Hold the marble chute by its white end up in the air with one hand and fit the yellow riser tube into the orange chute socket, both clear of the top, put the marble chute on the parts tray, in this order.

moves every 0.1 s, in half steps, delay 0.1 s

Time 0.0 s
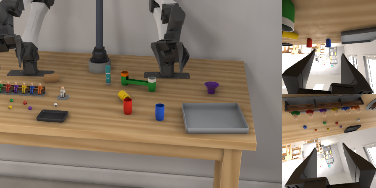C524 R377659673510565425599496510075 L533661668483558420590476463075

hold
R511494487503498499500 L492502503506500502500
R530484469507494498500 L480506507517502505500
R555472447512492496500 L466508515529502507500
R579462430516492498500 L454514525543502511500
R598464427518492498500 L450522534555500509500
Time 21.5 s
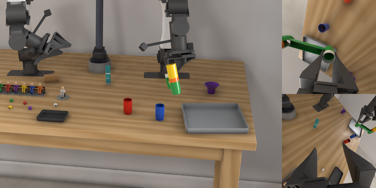C524 R434642674578561515557441442075 L531657638510595469490532594031

L572510477515448527500
L573510477513448527500
L575512480513448527500
L577518485512448529500
L578524488512450529500
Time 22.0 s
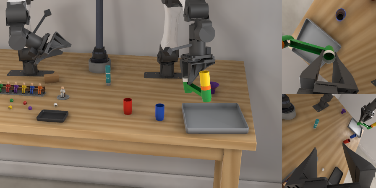C524 R434642674578561515557441442075 L546659633505597478457522588031

L565540489509458525500
L547554490507466520500
L523564490503476514500
L510562485498484510500
L503544482
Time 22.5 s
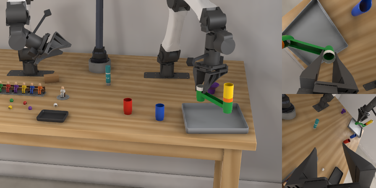C524 R434642674578561515557441442075 L557668633497599486437509577031

L502524479
hold
hold
hold
hold
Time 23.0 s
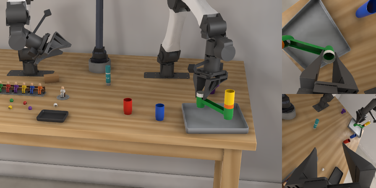C524 R434642674578561515557441442075 L558672631496599484435510575031

L498514495
L497526497499500502500
L497534497
L500532496500500500500
L500532494
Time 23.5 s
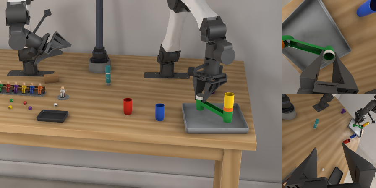C524 R434642674578561515557441442075 L557676632496599485435509575031

L503530493499502497500
L505524493
hold
hold
hold
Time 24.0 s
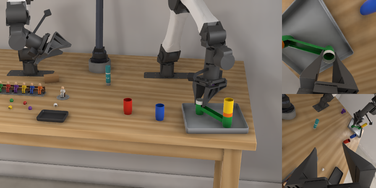C524 R434642674578561515557441442075 L557680632496599486435508575031

L504506495
L504508495
L502512494496500499500
L503514493496500500500
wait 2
L503514493498500499500
hold
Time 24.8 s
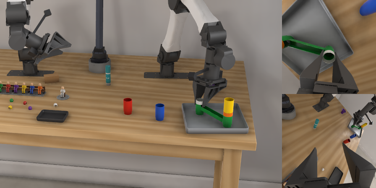C524 R434642674578561515557441442075 L557680632494599484434508575031

hold
L502504494498500499513
L500498496498500499519
L500496496
L499488497
L498466499
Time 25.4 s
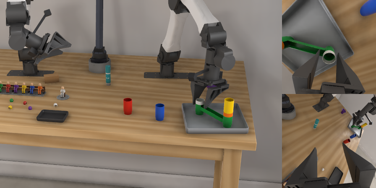C524 R434642674578561515557441442075 L557680631494599484434509575050

L496436500500500500508
L482406491
L467390485504500501517
L456402487
L458426497
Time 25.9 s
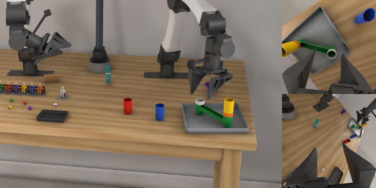C524 R434642674578561515557441442075 L555666626496598479436514576075

L468460511
hold
hold
hold
hold
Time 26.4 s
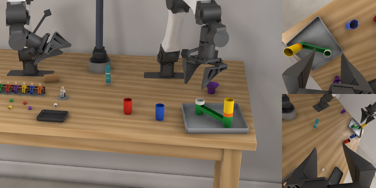C524 R434642674578561515557441442075 L550658626494598482435510576075

hold
hold
hold
hold
hold
